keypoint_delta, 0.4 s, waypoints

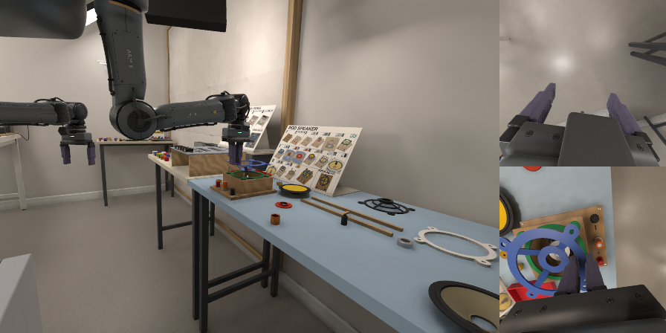R -49 135 842, -1 100 0, -83 -1 -56, 15. L -713 181 946, 0 100 0, 100 0 -1, 94. Camera 1055, 1 18 98, 100 -4 0

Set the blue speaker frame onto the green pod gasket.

R500510501487500493512500511 L500500500
